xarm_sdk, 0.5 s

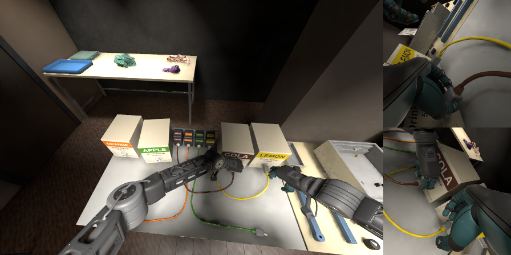R 434 -370 179, 7 -19 -98, 91 42 -1, 41, tips 16 19 124, 23 75 125, 6 75 125, -10 40 66. L 548 -223 58, 34 -15 -93, 14 98 -11, 19, tips 20 -30 124, 26 -64 126, 6 -64 125, -10 -43 56. Base. Camera 237 1 763, 65 1 -76, 2 -100 0
right.set_servo_cartesian([434.4, -370.5, 178.7, -179.3, 11.6, 115.2])
right.set_gripper_position(361)
right.move_thumb(15.6, 19.1, 124.1)
right.move_index(23.5, 75.2, 125.4)
right.move_middle(6.2, 74.6, 125.0)
right.move_ring(-10.1, 40.5, 65.8)
left.set_servo_cartesian([547.6, -223.4, 58.3, -173.2, 20.9, 174.2])
left.set_gripper_position(171)
left.move_thumb(20.4, -29.8, 123.9)
left.move_index(25.8, -64.4, 125.7)
left.move_middle(6.4, -63.9, 125.1)
left.move_ring(-10.1, -42.7, 55.5)
base.move(0.0, 0.0, 0.0)

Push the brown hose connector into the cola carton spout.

right.set_servo_cartesian([436.8, -370.4, 179.6, -179.4, 11.6, 115.2])
right.set_gripper_position(360)
right.move_thumb(15.7, 19.0, 124.0)
right.move_index(23.6, 75.2, 125.5)
right.move_middle(6.2, 74.5, 125.0)
right.move_ring(-10.2, 41.1, 65.0)
left.set_servo_cartesian([542.2, -223.1, 57.1, -173.3, 21.4, 174.8])
left.set_gripper_position(36)
left.move_thumb(20.9, -66.6, 106.9)
left.move_index(20.3, -42.6, 117.3)
left.move_middle(5.1, -45.2, 116.5)
left.move_ring(-10.1, -42.8, 55.4)
base.move(0.2, 0.0, 0.0)
